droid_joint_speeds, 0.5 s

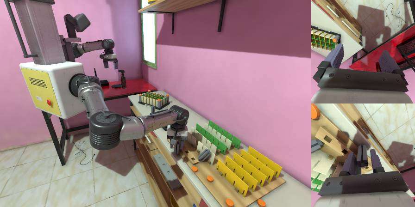R joints 98 129 -106 106 83 -82 -44, 122 -693 60, 0 0 -100, -38 93 0, 37. L joints 112 19 -87 99 113 -97 82, 449 12 336, 0 0 -100, 0 100 0, 94. Torso joints 219. Base. Camera -442 -883 557, 80 44 -41, 48 -88 -1

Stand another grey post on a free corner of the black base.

[0.00, 0.00, 0.00, 0.00, 0.00, 0.00, 0.00, 0.99, 0.00, 0.00, 0.00, 0.00, 0.00, 0.00, 0.00, 0.00, 0.000, 0.000, 0.000, 0.000]
